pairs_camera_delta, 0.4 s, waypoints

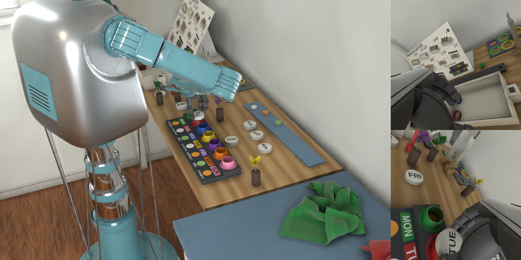R 7 -66 1860, 8 85 52, 55 -47 69, 43, tips 15 17 125, 21 75 125, 4 75 125. L -293 -408 2137, 8 85 52, -66 43 -62, 47, tips 15 -16 125, 21 -78 126, 4 -78 126. Base. Camera 983, -8 -85 -52

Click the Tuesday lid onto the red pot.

R: position x=+1 y=+10 z=+5 grip=-14 thumb thumb_x=+0 thumb_y=+14 thumb_z=-3 index index_x=+0 index_y=-9 index_z=-2 middle middle_x=+1 middle_y=-4 middle_z=-1 | L: position x=+0 y=+0 z=+0 grip=-1 thumb thumb_x=+0 thumb_y=+1 thumb_z=+0 index index_x=+0 index_y=+0 index_z=+0 middle middle_x=+0 middle_y=+0 middle_z=+0 | base forward=+0 left=+0 turn_left=+0.0
